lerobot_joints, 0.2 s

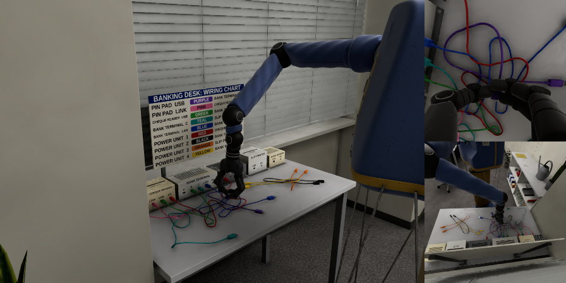R joints 91 34 -125 109 -52 -13 -17, 679 -162 55, 8 5 -100, -100 5 -8, 0, tips 0 -13 159, 15 0 156, -15 17 163. Torso joints 856. Camera 117 1081 721, 44 -85 -29, -89 -45 -2
{"j1.pos": 91.3, "j2.pos": 33.8, "j3.pos": -125.4, "j4.pos": 108.7, "j5.pos": -52.2, "j6.pos": -13.4, "j7.pos": -16.5, "grip.pos": 0, "thumb_x.pos": 0.0, "thumb_y.pos": -13.4, "thumb_z.pos": 159.0, "index_x.pos": 15.2, "index_y.pos": -0.2, "index_z.pos": 155.6, "middle_x.pos": -15.2, "middle_y.pos": 17.4, "middle_z.pos": 162.5, "t1.pos": 856.2}

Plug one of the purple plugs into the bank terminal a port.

{"j1.pos": 90.3, "j2.pos": 36.1, "j3.pos": -124.5, "j4.pos": 110.7, "j5.pos": -52.6, "j6.pos": -12.8, "j7.pos": -34.5, "grip.pos": 0, "thumb_x.pos": 0.0, "thumb_y.pos": -1.8, "thumb_z.pos": 152.2, "index_x.pos": 15.2, "index_y.pos": -2.6, "index_z.pos": 153.9, "middle_x.pos": -15.2, "middle_y.pos": -5.5, "middle_z.pos": 146.5, "t1.pos": 858.1}
